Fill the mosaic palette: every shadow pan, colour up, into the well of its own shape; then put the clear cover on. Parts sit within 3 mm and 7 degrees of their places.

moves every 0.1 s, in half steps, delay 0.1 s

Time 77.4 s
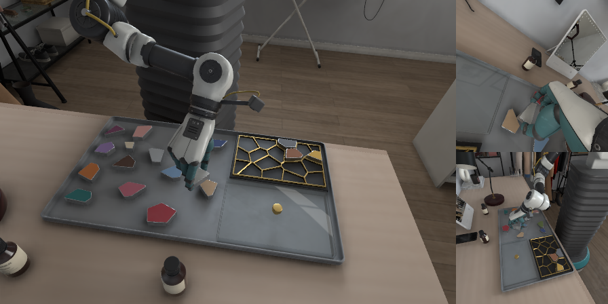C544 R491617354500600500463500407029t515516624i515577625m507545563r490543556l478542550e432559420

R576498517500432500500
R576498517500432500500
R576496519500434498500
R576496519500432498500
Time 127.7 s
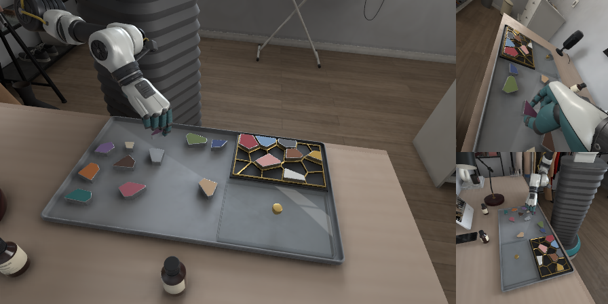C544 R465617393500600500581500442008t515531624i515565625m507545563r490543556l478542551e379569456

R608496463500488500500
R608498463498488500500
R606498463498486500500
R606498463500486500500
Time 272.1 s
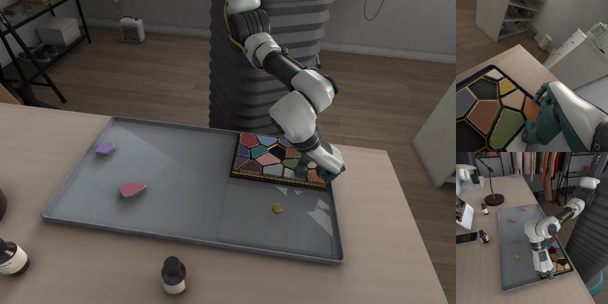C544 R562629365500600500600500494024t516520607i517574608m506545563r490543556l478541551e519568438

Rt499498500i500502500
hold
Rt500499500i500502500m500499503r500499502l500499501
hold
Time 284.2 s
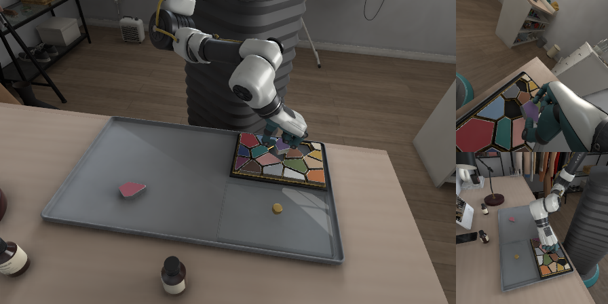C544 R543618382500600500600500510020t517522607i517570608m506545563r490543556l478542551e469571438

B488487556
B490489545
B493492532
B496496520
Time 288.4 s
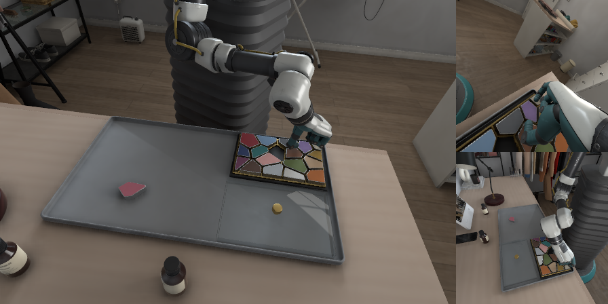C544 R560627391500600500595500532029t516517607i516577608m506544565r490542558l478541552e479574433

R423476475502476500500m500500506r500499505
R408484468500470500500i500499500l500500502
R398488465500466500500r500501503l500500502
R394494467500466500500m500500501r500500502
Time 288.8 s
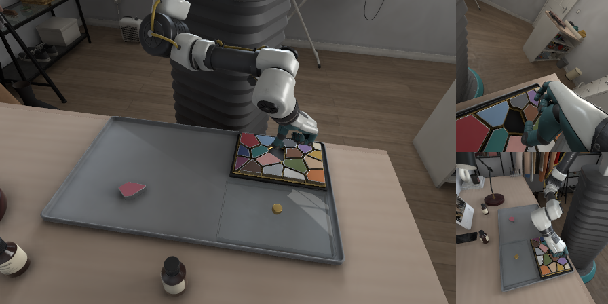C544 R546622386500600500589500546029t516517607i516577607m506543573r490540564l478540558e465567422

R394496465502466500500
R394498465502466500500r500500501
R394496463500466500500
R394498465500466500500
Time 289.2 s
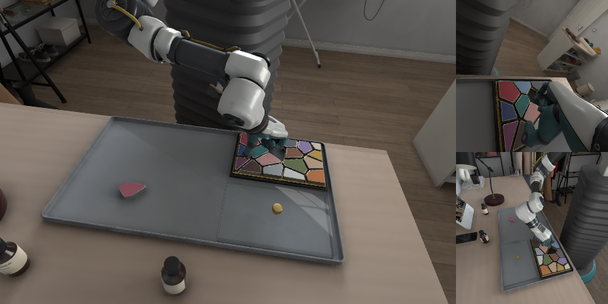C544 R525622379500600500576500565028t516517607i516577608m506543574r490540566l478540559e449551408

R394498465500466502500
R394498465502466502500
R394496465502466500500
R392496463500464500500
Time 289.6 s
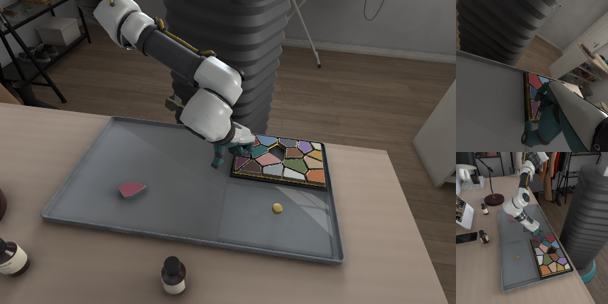C544 R504622372500600500559500581028t516517607i516577608m506543574r490540566l478540559e442537399

R394496465500464500500
R394496465500466502500
R392496465500466502500
R394496465500466502500
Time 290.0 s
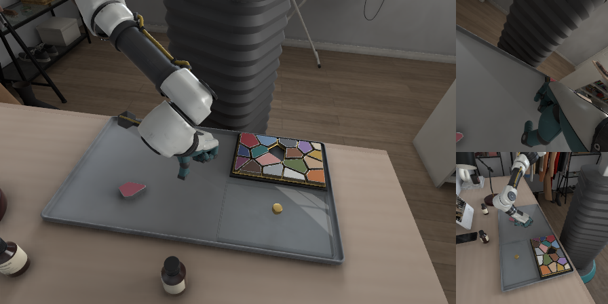C544 R483622365500600500539500592028t516517607i516577608m506543574r490540566l478540559e441529395

R396498465500466502500
R404502468500468502500
R416510472500472500500
R433520480500478500500
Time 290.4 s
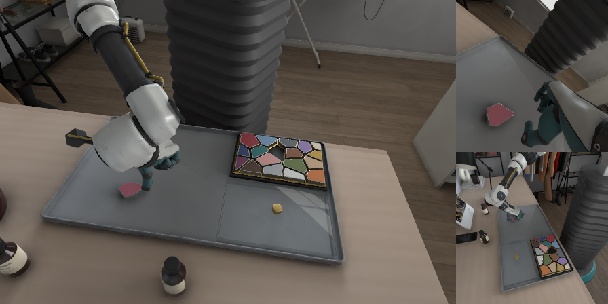C544 R462622357500600500518500598028t516517607i516577608m506543574r490540566l478540559e442529395

R451526487500482502500
R468526492498488502500
R484522497498492502500
R494512500
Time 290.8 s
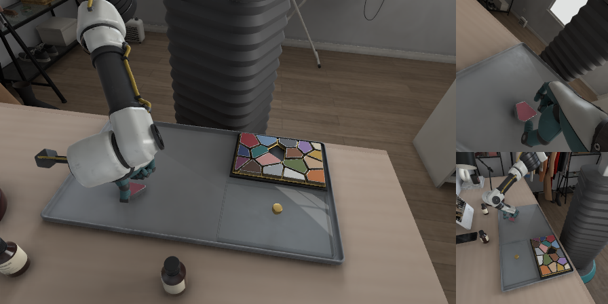C544 R451627354501600500505500600028t516517607i516577608m506543574r490540566l478540559e447537396

hold
hold
hold
hold
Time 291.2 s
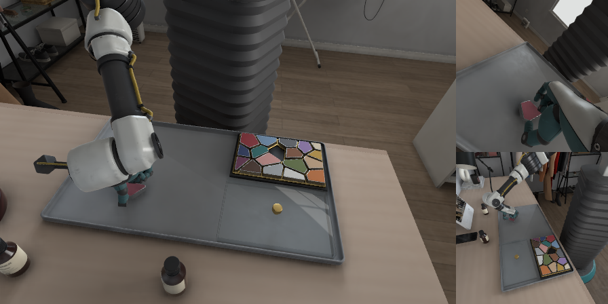C544 R450629353500600500503500600028t516517607i516577608m506543574r490540566l478540559e450540396

hold
R504494504
R504492504
hold
R502494504
hold
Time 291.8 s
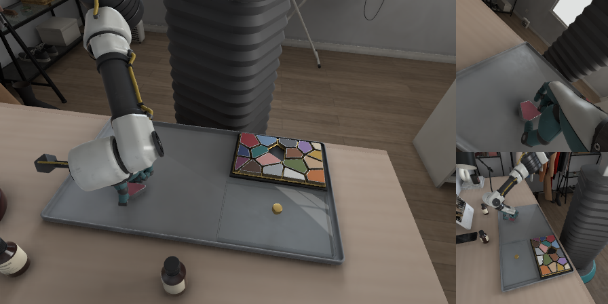C544 R450629353500600500503500600028t516517607i516577608m506543574r490540566l478540559e449539396

hold
R502502504
R500506504
R502508504502500500500
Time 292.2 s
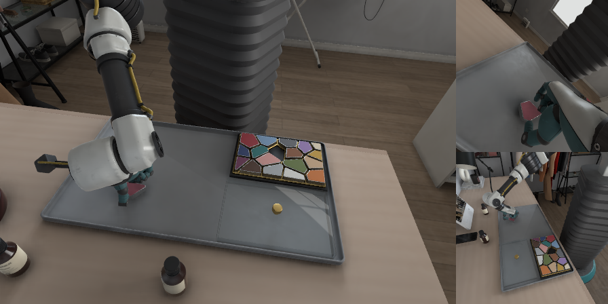C544 R450630354500600500503500600028t516517607i516577608m506543574r490540566l478540559e449539396

R502506504
hold
R502500504
hold
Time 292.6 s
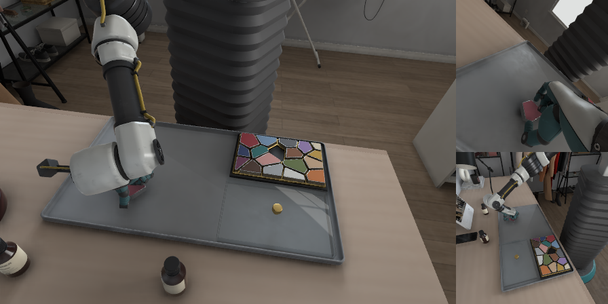C544 R450632354500600501503499600028t516517607i516577608m506543574r490540566l478540559e452542396

Rt501505500i501495500
hold
Ri501495500
Rt500500499i499500500
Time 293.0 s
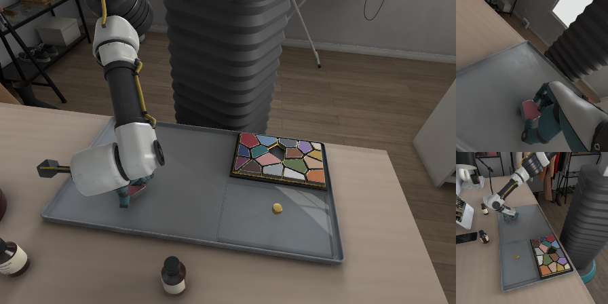C544 R450632354500600501503499600023t516520606i516573608m506543574r490540566l478540559e453542396

Rt500500499i500498499m500500499r500500499
Rt500502499i500496499m500500497r500500497l501500498
hold
Rt500503499m500500497r500500497l501500497
Rt500504499i500496499m500500497r500500497
Ri501495499m500500497l500500498
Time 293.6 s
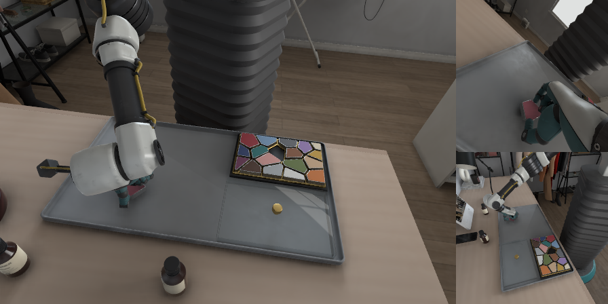C544 R450632354500600501503499600022t516520606i517572607m506543571r490540563l479540557e453542396

Rt500505499i501494499m500500497r500501498l500500498
R502494504m500500497r500501498l500500498
R502490504t500506498i501493498m500500497r500501497l500501498
R502484504
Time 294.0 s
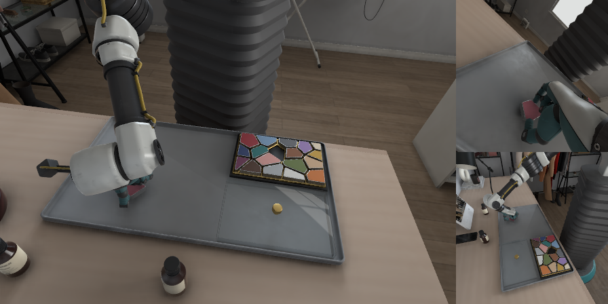C544 R450632354500600501503499600022t516520607i517572608m506543567r490541560l479540554e453542396

R502474502m500501498r500501498l500501498
R504464504
R518458507498508500500t500507499i501493498m500501498r500501498l500501498
R537456516498518500500t501505499i501495499
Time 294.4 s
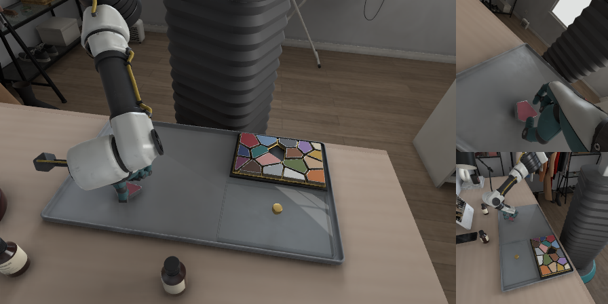C544 R450627354500600500504500600015t516525605i518566606m506544564r490542557l478541552e448538396

R560460526500530500500t501504500i501497500r499501499
R580466533500540500500t501501501i500497502m500499511r500498510l501497508
R582476531500540498500t500501501r500498510
R553486521500526498500t500503501i500497501
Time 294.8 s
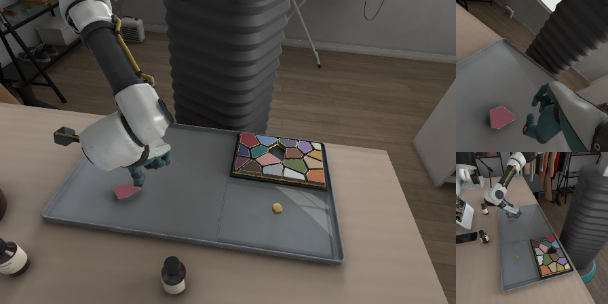C544 R462621358499600500524501597008t518529606i518562607m506543569r490540562l479539555e440526394

Rt500504500i500495500
Rt500504500
Rt500504500i501495500
R502496502i501495500
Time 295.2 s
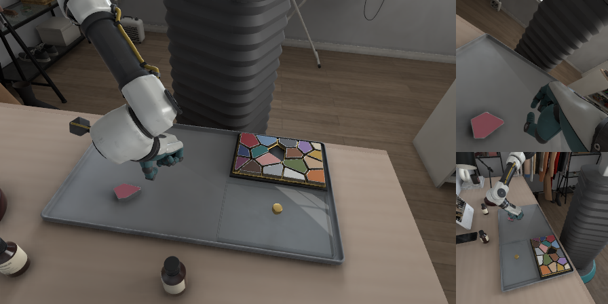C544 R467620360500600500532500595002t517533606i518557608m506544574r490540566l479539559e439522393

Rt500503500i501495500
Rt500503500i500496500
R496494502500494502500t500494500i498511500
R476488498500474502500t499482501i497524500
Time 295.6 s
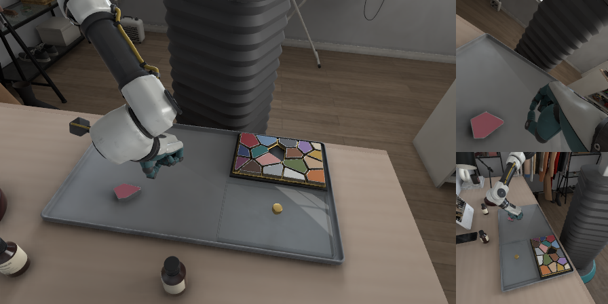C544 R467620360500600500532500595000t518537606i519552608m506544574r490540566l479539559e439522393

R454480493500452500500t497482502i497523500
R441478488500438500500t498487501
R441482488500436500500t499495499
R454486493500452502500
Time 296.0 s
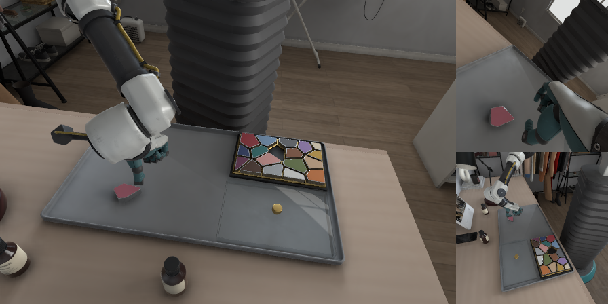C544 R458618358500600500500500600027t515518608i516577608m506544574r490540566l479539559e439521392

R472488496500468502500
R488492499
hold
R500496504500500500500
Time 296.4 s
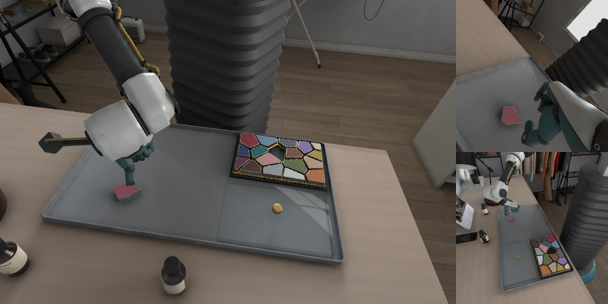C544 R452616357500600500481500598028t516517607i516577608m506544574r490540566l479539559e439519392

hold
hold
B498499502
B491498508
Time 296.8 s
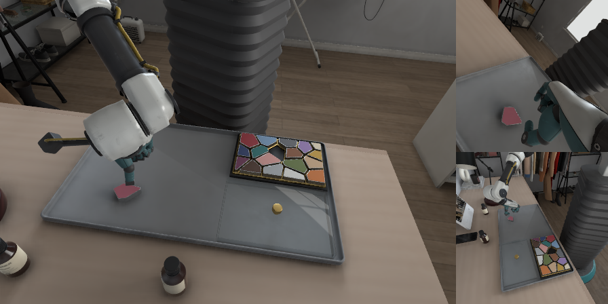C544 R452617357500600500481500598028t516517607i516577608m506544574r490540566l479539559e439519392

B482495517
B473492526
B464489533
B458488539
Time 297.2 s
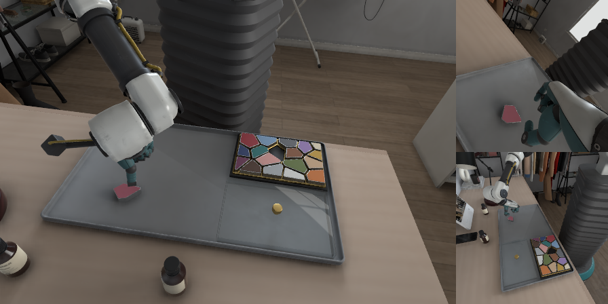C544 R452616356500600500475500597028t516517607i516577608m506544574r490540566l479539559e437519391

R497494504500500500500 B453486543
B450485547
B448484549
B449484549
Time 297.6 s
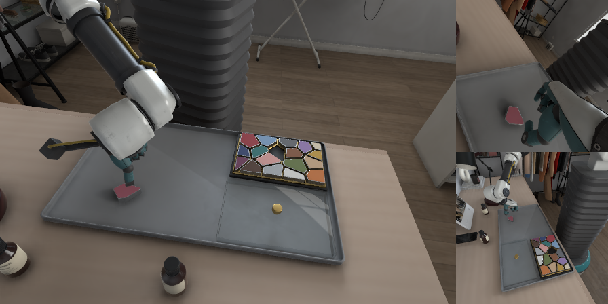C544 R450616356500600500463500593028t516517607i516577608m506544574r490540566l479539559e431520388

B451484547
B454486543
B459488539
B465490533
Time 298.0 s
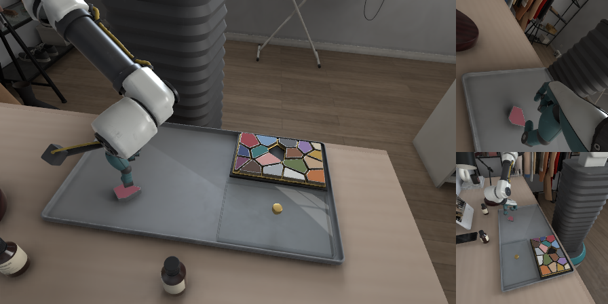C544 R448616354500600500451500587028t516517607i516577608m506544574r490540566l479539559e425520384

B473492525
B482495517
B492497508
hold
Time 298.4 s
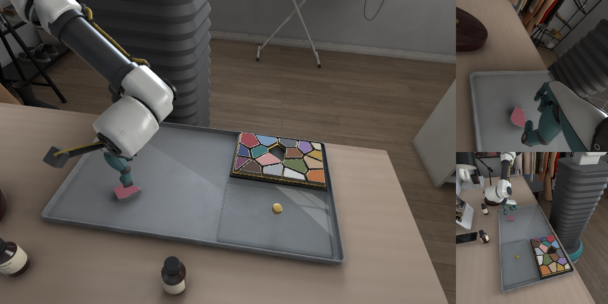C544 R447616354500600500445500584028t516517607i516577608m506544574r490540566l479539559e422520381

hold
hold
hold
hold
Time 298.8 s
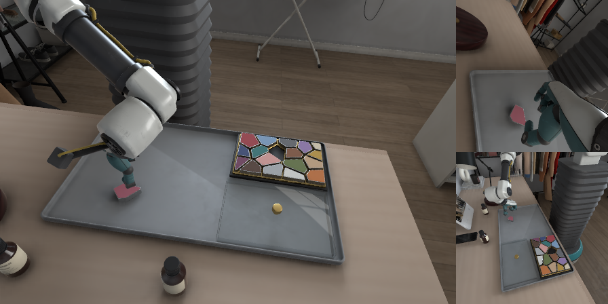C544 R448616353500600500445500584028t516517607i516577608m506544574r490540566l479539559e422520381

hold
hold
hold
R500530500500496500500
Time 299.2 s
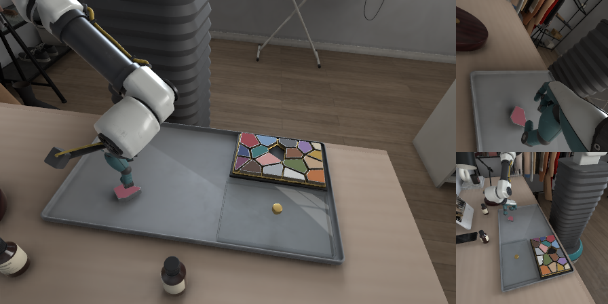C544 R447616353500600500445500584028t516517607i516577608m506544574r490540566l479539559e422520381

R501560498500492500500
R503568504
R503548504499494502500
R501524503
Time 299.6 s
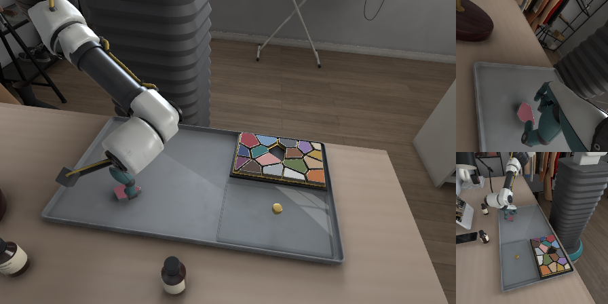C544 R447627353500600501442500582028t516517607i516577608m506544574r490540566l479539559e423535387

hold
hold
hold
hold
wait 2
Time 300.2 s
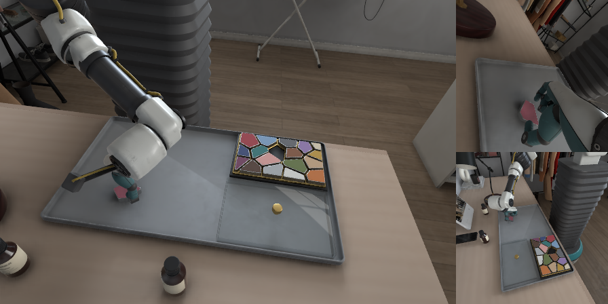C544 R447629353500600500441500581028t516517607i516577608m506544574r490540566l479539559e426540390

hold
R499502502498500499500
R498508504499500497500
R500510504
R501506503
R501502503
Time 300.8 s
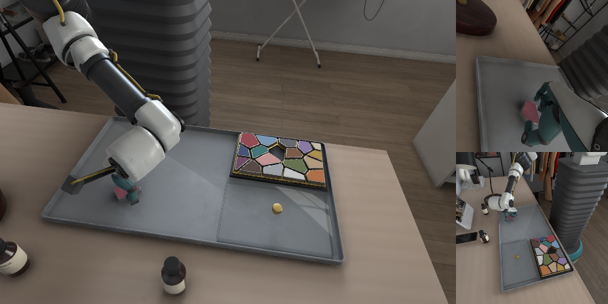C544 R447631353501600500441501581028t516517607i516577608m506544574r490540566l479539559e426541391

R501500503
R501498503
hold
hold
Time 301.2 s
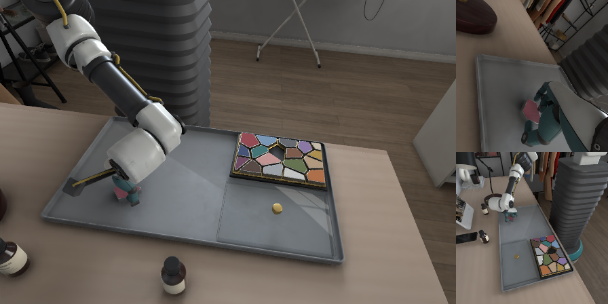C544 R447632353501600500441501581028t516517607i516577608m506544574r490540566l479539559e427542391

Rt501505500i501495500
hold
Ri501495500
Rt500498500i500499500
Rt500500499i500497498m500500499r500500499
Rt500502499i500496498m500500497r500500497l500501498
hold
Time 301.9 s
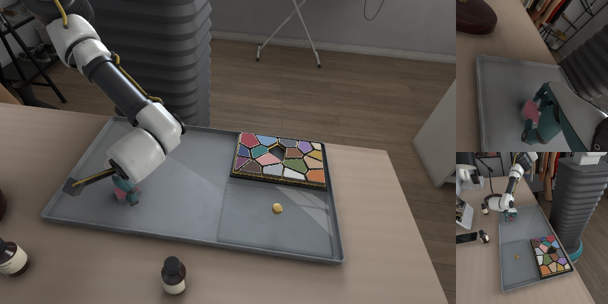C544 R447632353501600500441501581024t516519607i517573608m506544574r490540566l479539559e427542391

Rt500503499i500496499m500500497r500500497l501500497
Rt501505499i501495499m500500497r500500497l501500498
Ri501494499m500500497r500500497l500500498
Rt500506499i501493499m500500497r500500497l500500498
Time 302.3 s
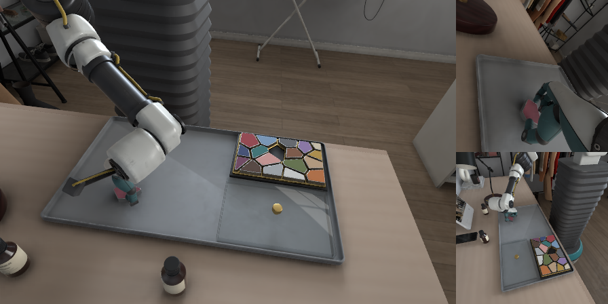C544 R447632353501600500441501581023t517520606i517572607m506544570r490540562l479539556e427542391

hold
R501492503i501493498m500500497r500501497l501501498
R501484503
R501474503m500500497l500501498
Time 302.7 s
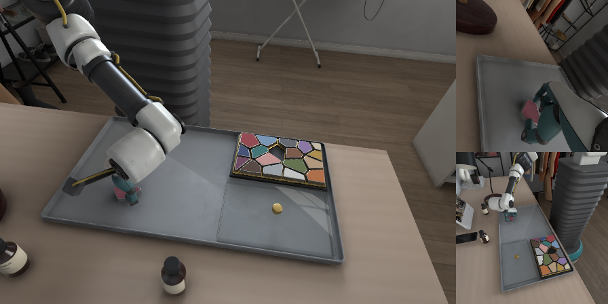C544 R447632353501600500441501581022t517520607i517572608m506544567r490540559l479540554e427542391

R503466504
R516460508500506500500m500501498r499501498l500501499
R532456516500516500500
R555460525500526500500
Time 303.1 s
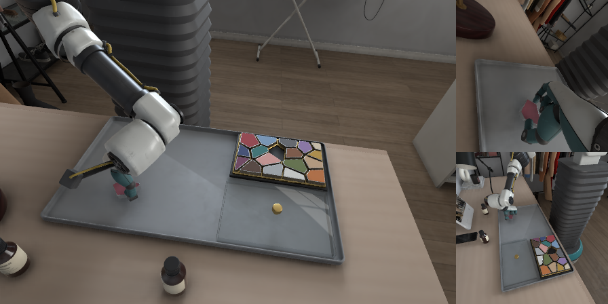C544 R448626353501600500442501581022t517520607i517572608m506544564r490541557l479541552e424536388

R573466529500534500500
R588476534500540500500
R598482537500546500500
R602490541500548500500
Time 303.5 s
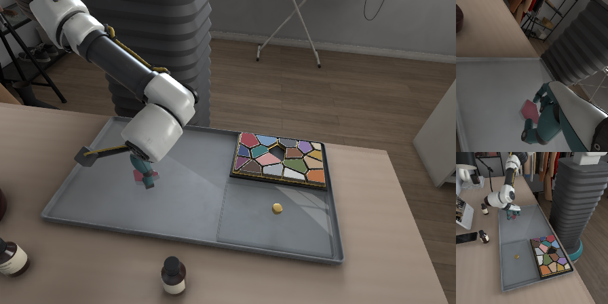C544 R461620358500600499460501592023t517520607i517572608m506545563r490542556l479541552e425533386

R603494539500548500500
R602498541501548498500
R603498539501548498500
R602496541500548500500
